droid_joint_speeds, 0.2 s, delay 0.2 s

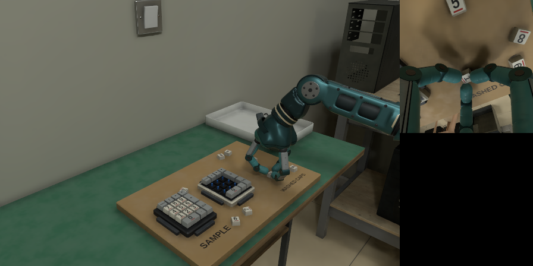R joints 16 -5 106 13 -63 159, 406 -71 889, 0 0 -100, -100 -4 0, 15, tips 0 -16 136, 13 7 136, -14 8 137. Torso joints 814. Base. Camera 361 683 1350, 27 -86 -43, -95 -30 0

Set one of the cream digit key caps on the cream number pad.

[-0.05, 0.23, 0.01, 0.56, -0.51, -0.80, 1.00, 0.000, 0.005, 0.000, -0.005, -0.005, -0.005, 0.005, -0.005, -0.005, 0.000, 0.000, 0.000, 0.00]
